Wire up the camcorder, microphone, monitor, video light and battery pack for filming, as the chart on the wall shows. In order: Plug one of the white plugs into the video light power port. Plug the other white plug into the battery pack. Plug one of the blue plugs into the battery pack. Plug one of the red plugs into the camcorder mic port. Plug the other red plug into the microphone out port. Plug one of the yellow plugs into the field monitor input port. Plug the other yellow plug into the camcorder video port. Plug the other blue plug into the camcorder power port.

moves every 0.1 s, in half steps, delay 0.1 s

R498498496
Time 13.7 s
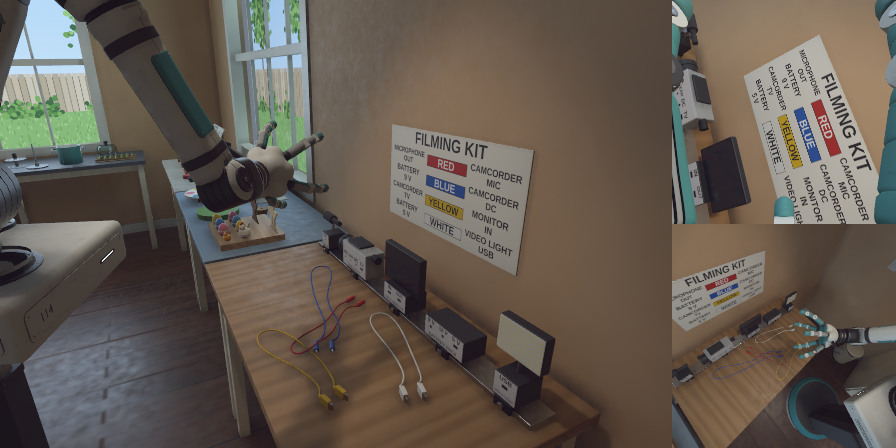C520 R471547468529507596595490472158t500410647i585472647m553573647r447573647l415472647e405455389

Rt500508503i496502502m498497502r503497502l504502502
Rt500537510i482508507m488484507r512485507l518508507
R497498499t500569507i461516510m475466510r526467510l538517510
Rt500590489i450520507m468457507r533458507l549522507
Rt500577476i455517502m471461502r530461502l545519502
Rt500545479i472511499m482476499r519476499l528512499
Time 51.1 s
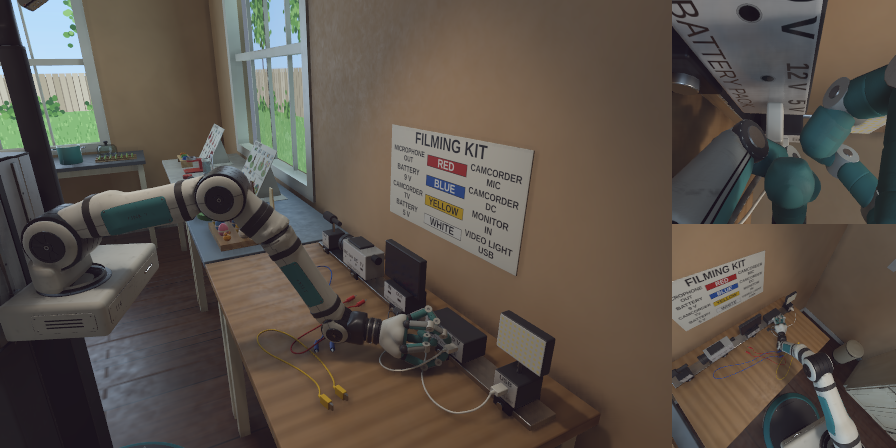C520 R557646447597507476485442420029t500522612i526492608m510519642r515482583l480496641e437558458

Rm500495502l504499502
Rm500498502l506499501
R488496503l507498501
R476490505l507497501
R460480501l502497502
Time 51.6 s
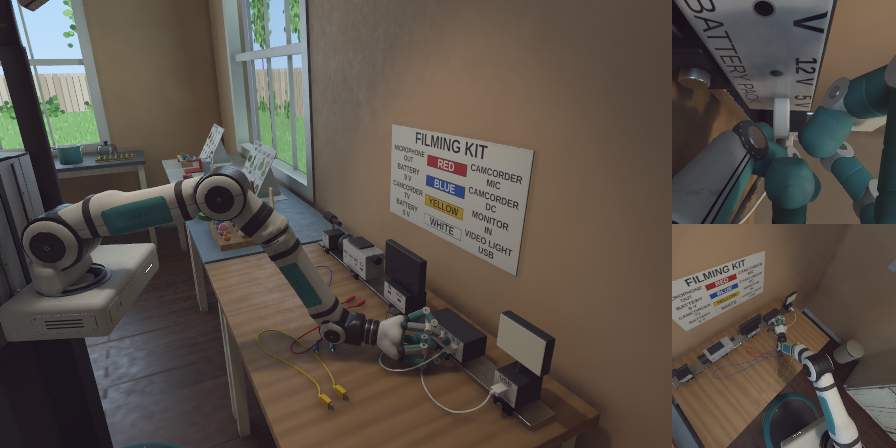C520 R555647448597507476485442420027t500522612i526492608m510515645r515482583l486495644e437558458

R445474492l498500502
R440468479l494502502
R442466469m500500501l495502501
R456472472
R472482483m500499501
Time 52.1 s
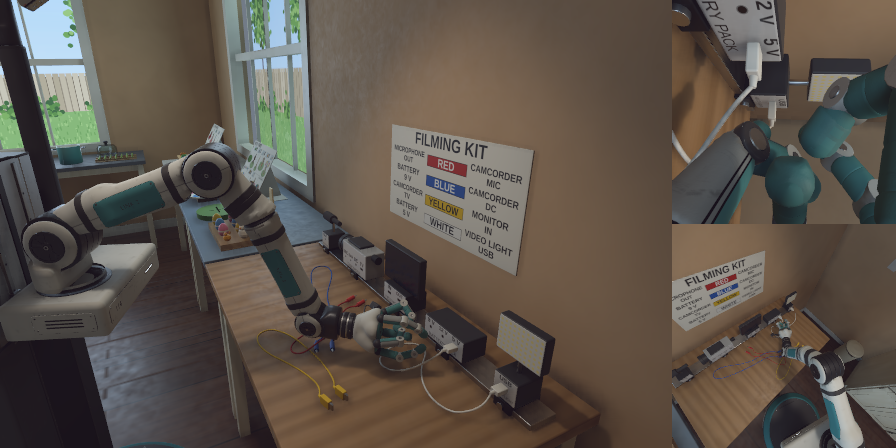C520 R540640444597507476484442420027t500522612i526492608m511516646r515483584l483495647e433546457

R485492491
hold
R499498498
hold
hold
R499488498e500492500
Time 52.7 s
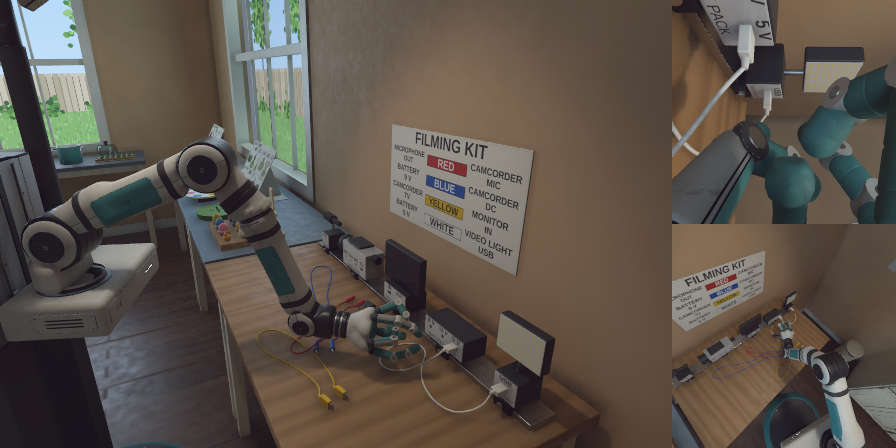C520 R538638442597507476484442420026t500522612i526492608m510515647r515482583l482495647e432543456

R499474498e500478500
R497460499e500464500
R497450499e497454499
R499450498e497456499
R499458498e500462500
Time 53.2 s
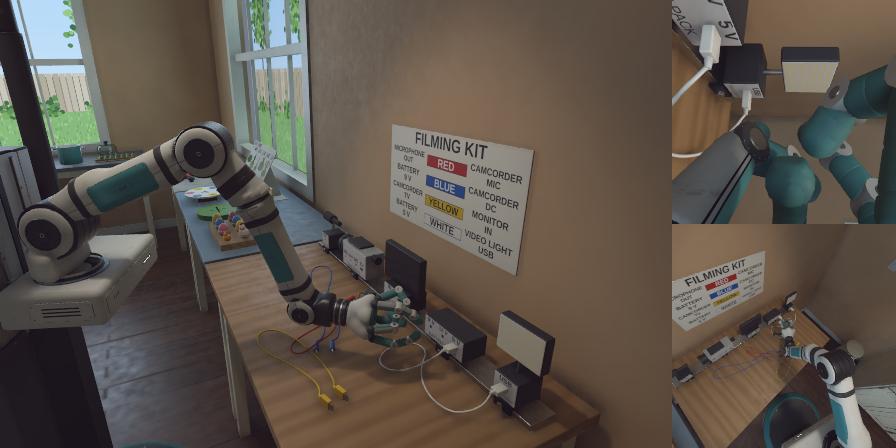C520 R538629443597507476484442420026t500522612i526492608m510515647r515482583l482495647e431535456

R497460499e502462499
R497456499e502460499
R497458499e502460499
R497460499e502462499
R499468498e504470500
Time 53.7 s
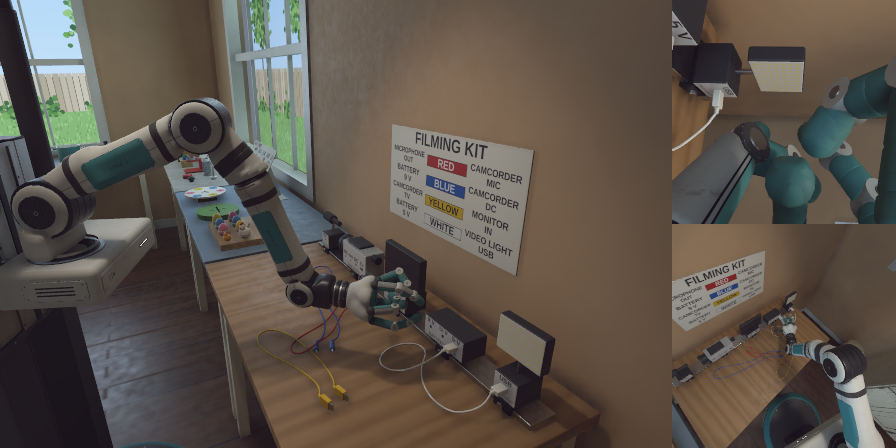C520 R538618443597507476484442420026t500522611i526492608m510515647r515482583l482495647e431523456

R499482498e504484500
hold
hold
hold
hold
hold
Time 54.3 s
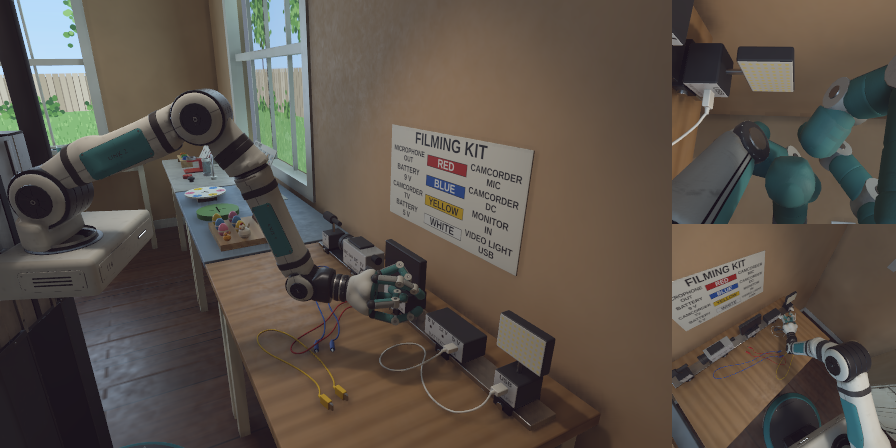C520 R538615442597507476484442420027t500522612i526492608m510515647r516482583l482495647e432519456

B498505500
B494515500
B489528500
B485537500
B483542500
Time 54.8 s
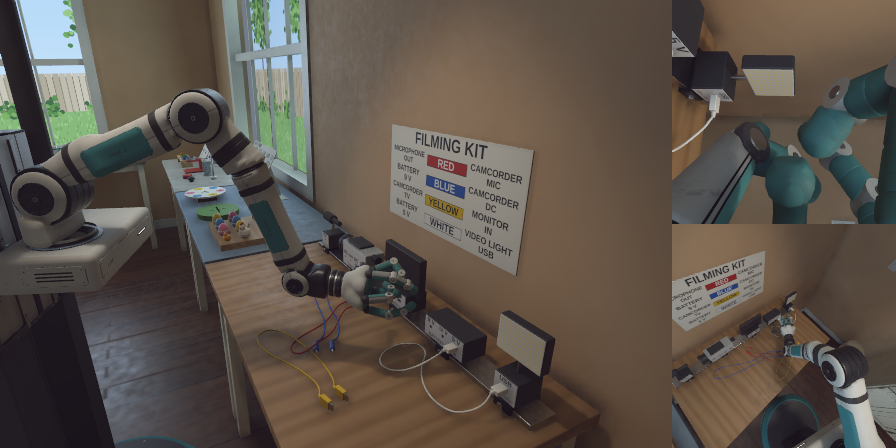C520 R534615450597507476484443420026t500522611i526492608m510515647r515482583l482495647e429519462

B483540500
B486533500
B491522500
B497509500
hold
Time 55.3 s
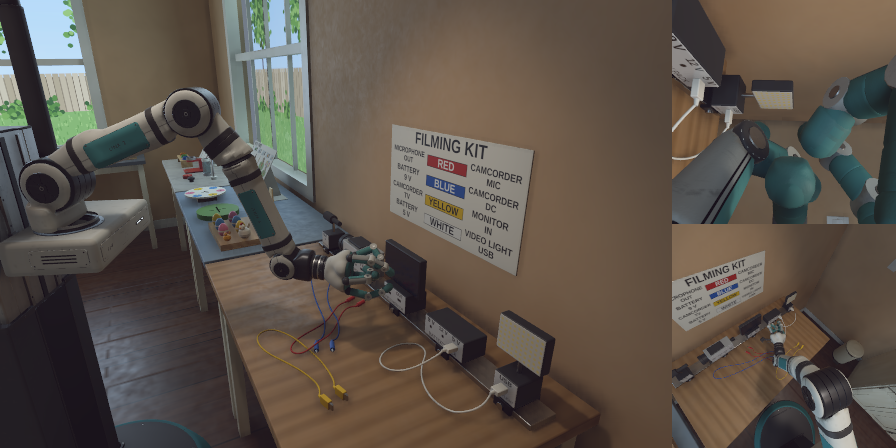C520 R525614468597507476484442420027t500522612i526492608m510515647r516482583l482495647e420519480

hold
hold
hold
hold
hold
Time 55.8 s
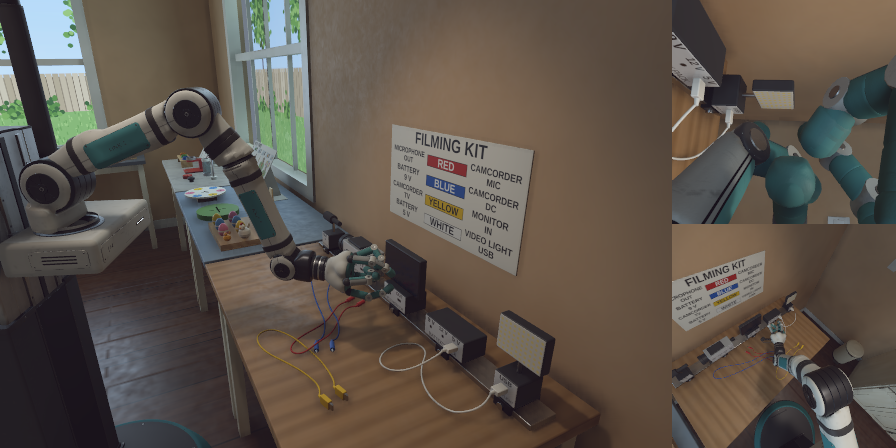C520 R526615467597507476484442420027t500522611i526492608m510515647r516482583l482495647e419519480

hold
R492502501508506499500
R483506507518514497500
R474512515530524494500
R465520521541534490500
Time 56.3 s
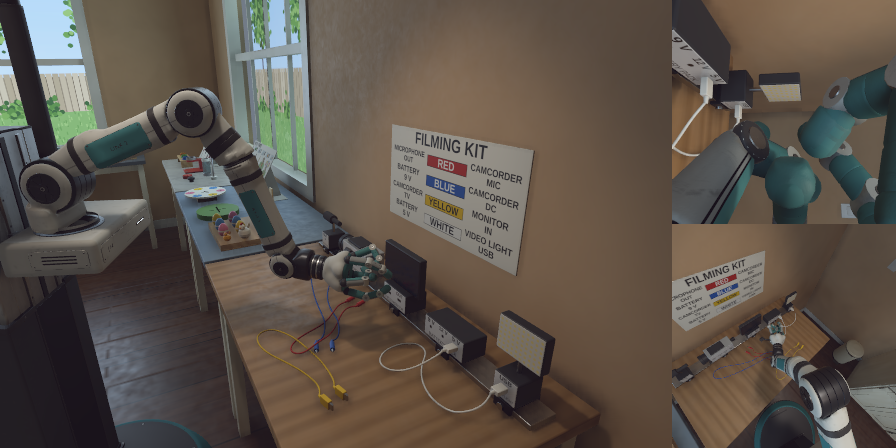C520 R524616468595508470477451416027t500522611i526492608m510515647r516482583l482495647e419519482

R460524525548542485500
R458524524549544482500
R458524524548546480500
R460522523547548479500
R461522522546548475500
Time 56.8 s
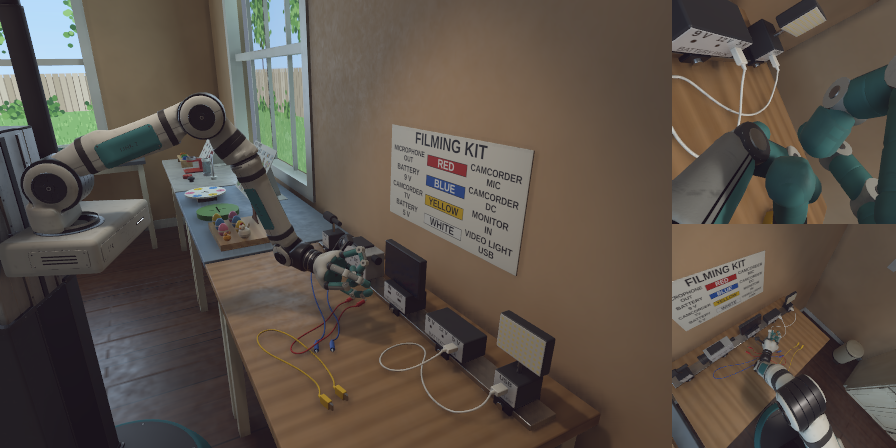C520 R513623474579514440440495420027t500522611i526492608m511515647r516482583l482495647e418522497

R463522520545548473500
R464520519543548472500
R465520521541548473500
R466520518541550473500
R469518515541550473500
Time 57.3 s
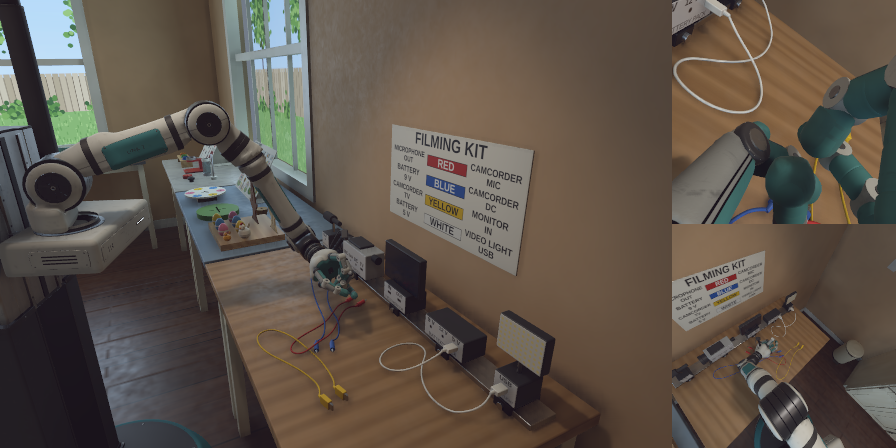C520 R502629479551527418417540461027t500522611i526492608m511515647r516482583l482495647e417528508

R469518515539550473500
R469518515537552474500
R470520512537554474500
R473526507534552478500
R478538494527544482500
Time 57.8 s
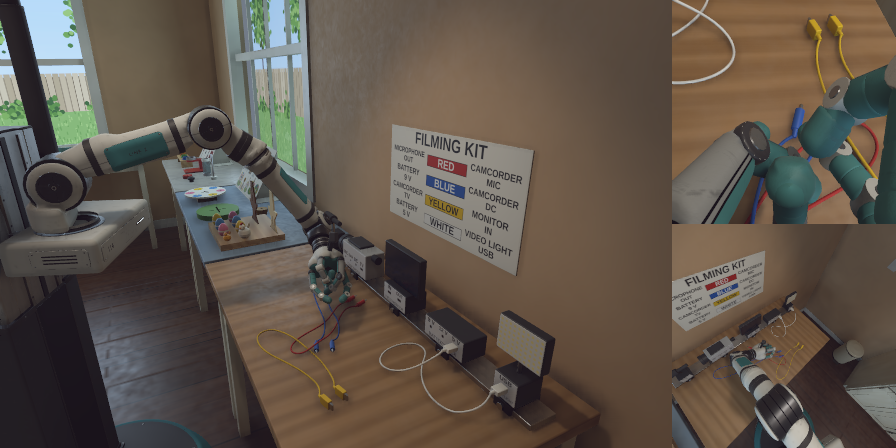C520 R493636484519548414427565520027t500522611i526492608m510515647r516482583l482495647e417531510

R485548484521532487500
R492542481510516494500
R498528484504504498500
R499514492
hold
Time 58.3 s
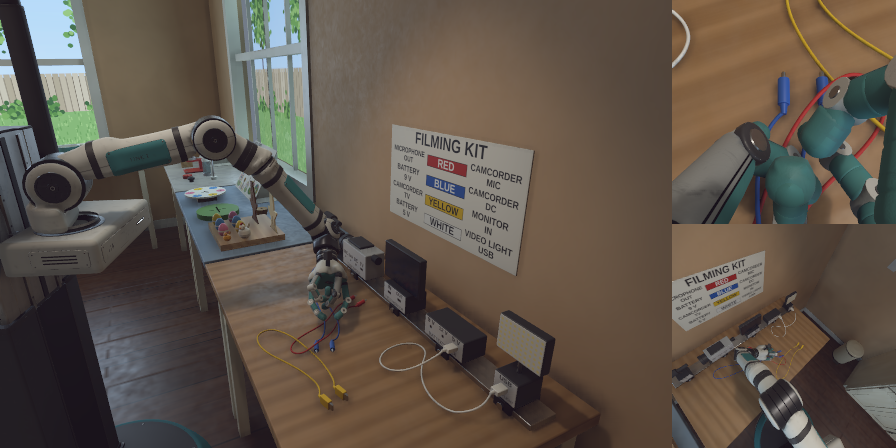C520 R491647481506557418438566542027t500522611i526492608m510515647r516482583l482495647e420537507

hold
hold
hold
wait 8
R499502487
R501510476
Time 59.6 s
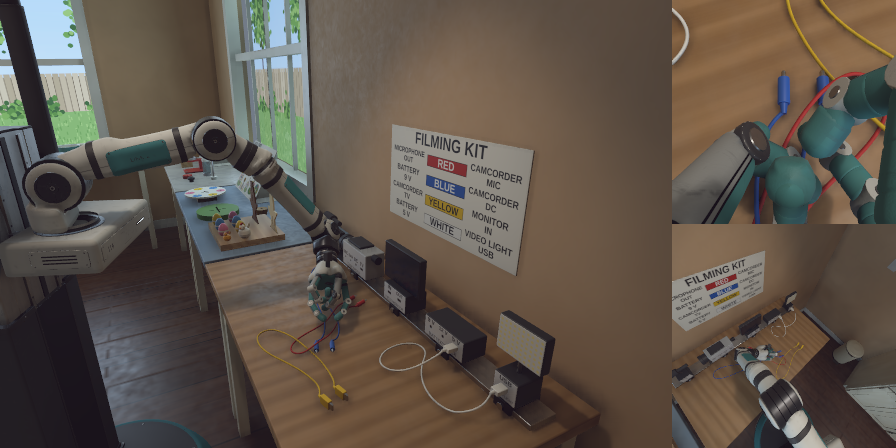C520 R491647480507557418438566542027t500523611i526492608m510515647r516482583l482495647e420537507

R504520457
R507528448
R505530453
R502528467
R500522483
